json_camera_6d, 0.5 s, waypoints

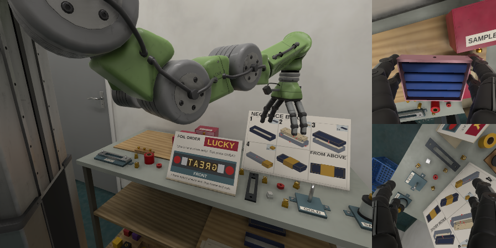R 337 2 629, -1 96 28, -28 -27 92, 126, tips 18 -74 147, 18 74 147, -18 74 147, -18 -74 147. L 4 -49 1129, 0 96 29, 78 18 -60, 117, tips 18 68 148, 18 -66 147, -18 -66 147, -18 67 147. Base. Camera 456, 1 -96 -28
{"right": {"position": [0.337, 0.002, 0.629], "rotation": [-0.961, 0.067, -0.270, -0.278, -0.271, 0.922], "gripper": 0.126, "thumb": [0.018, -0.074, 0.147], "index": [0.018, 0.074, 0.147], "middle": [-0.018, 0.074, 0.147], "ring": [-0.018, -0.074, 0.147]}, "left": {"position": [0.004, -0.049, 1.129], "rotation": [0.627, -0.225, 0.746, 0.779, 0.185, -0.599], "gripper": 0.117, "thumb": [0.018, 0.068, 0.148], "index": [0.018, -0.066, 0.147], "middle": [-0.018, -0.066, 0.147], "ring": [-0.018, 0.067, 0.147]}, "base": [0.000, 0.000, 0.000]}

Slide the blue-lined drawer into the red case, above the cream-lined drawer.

{"right": {"position": [0.338, 0.002, 0.629], "rotation": [-0.961, 0.069, -0.269, -0.277, -0.272, 0.921], "gripper": 0.126, "thumb": [0.018, -0.074, 0.147], "index": [0.018, 0.074, 0.147], "middle": [-0.018, 0.074, 0.147], "ring": [-0.018, -0.074, 0.147]}, "left": {"position": [0.056, -0.039, 1.010], "rotation": [0.990, -0.032, 0.136, 0.139, 0.276, -0.951], "gripper": 0.103, "thumb": [0.018, 0.059, 0.150], "index": [0.018, -0.052, 0.150], "middle": [-0.018, -0.052, 0.150], "ring": [-0.018, 0.053, 0.150]}, "base": [0.000, 0.000, 0.000]}
